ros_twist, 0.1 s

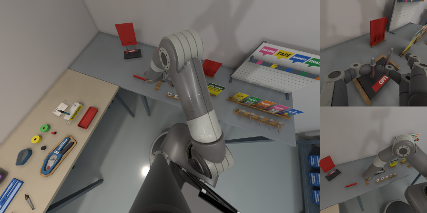R 537 311 118, 73 -49 -48, -56 -83 -1, 8, tips 0 -19 158, 30 95 176, 0 12 160, -30 108 170. Base. Camera -11 184 817, 31 18 -93, 50 -87 0

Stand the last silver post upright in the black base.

twist: {linear: {x: 0.001, y: 0.000, z: -0.010}, angular: {x: 0.00, y: 0.00, z: 0.00}}
gripper: {position: 0.000}
thumb: {thumb_x: 0.000, thumb_y: 0.000, thumb_z: 0.000}
index: {index_x: 0.000, index_y: 0.000, index_z: 0.000}
middle: {middle_x: 0.000, middle_y: 0.000, middle_z: 0.000}
ring: {ring_x: 0.000, ring_y: 0.000, ring_z: 0.000}
cmd_vel: {linear: {x: 0.000, y: 0.000}, angular: {z: 0.00}}
